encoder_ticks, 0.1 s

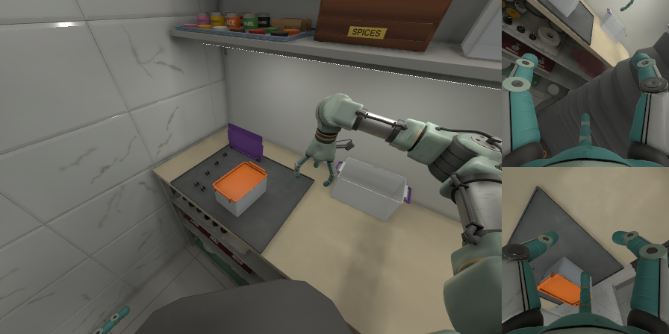R joints 87 50 -84 93 125 -115 -65, 529 -310 190, 1 -1 -100, -83 56 -2, 90, tips 0 -53 147, 46 26 146, -46 26 146. L joints -58 25 31 138 -90 67 -118, 182 218 112, 52 -79 -32, -9 -43 90, 142, tips 0 82 147, 71 -41 147, -71 -41 147. Torso joints 457. Base. Camera 106 -14 640, 73 -12 -67, -17 -99 0
3034,2611,1094,3104,3467,745,1305,90,0,-53,147,46,26,146,-46,26,146,1391,2337,2397,3613,1027,2810,705,142,0,82,147,71,-41,147,-71,-41,147,457,0,0,2048

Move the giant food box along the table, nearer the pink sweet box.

3059,2672,1054,3037,3489,746,1458,90,0,-53,147,46,26,146,-46,26,146,1391,2337,2397,3613,1027,2810,705,142,0,82,147,71,-41,147,-71,-41,147,457,0,0,2048
